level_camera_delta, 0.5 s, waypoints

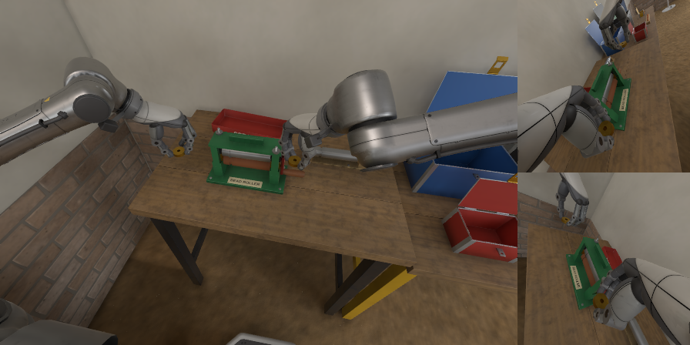R 88 388 397, 0 100 0, -52 0 85, 24, tips 15 29 134, 25 69 135, 7 69 134, -11 46 60. L -212 409 452, 0 100 1, -89 1 -46, 24, tips 15 -29 134, 25 -69 135, 7 -69 135, -11 -64 132. Base. Head 9 47. Camera 572, 0 74 67, 100 0 0

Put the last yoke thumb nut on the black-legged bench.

R520590460500539500485t498512497i499495499m500496499r500499501 L470600470499500501485t500488497i499508498m500505499r500500500 B500501500
